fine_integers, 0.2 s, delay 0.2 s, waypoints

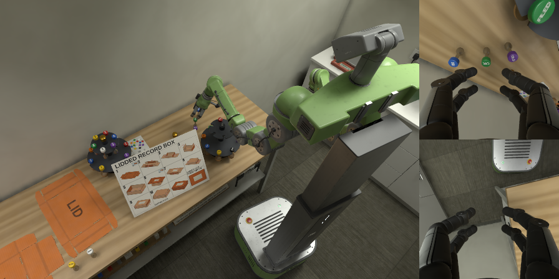R 373 -265 148, 0 0 -100, 0 100 0, 46, tips 18 -31 146, 18 31 147, -18 31 147, -18 -31 147. L 631 301 133, 23 30 -93, -77 63 2, 42, tips 18 29 146, 18 -29 147, -18 -29 147, -18 29 147. Base. Camera -383 772 1324, 54 -30 -79, -44 -90 4
37292,-26484,14772,-2,-31408,-2,4569,1843,-3066,14626,1842,3103,14654,-1842,3104,14654,-1842,-3104,14654,63099,30078,13296,-11910,25245,2506,4211,1822,2923,14634,1842,-2888,14675,-1842,-2867,14651,-1842,2875,14675,0,0,0

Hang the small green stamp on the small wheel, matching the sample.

37330,-26555,14718,-2,-31409,-10,4607,1843,-3051,14677,1842,3051,14684,-1842,3051,14684,-1842,-3051,14684,64346,30579,11219,-12791,24489,2736,4236,1822,2925,14629,1842,-2898,14669,-1842,-2888,14650,-1842,2850,14683,8,-41,-5
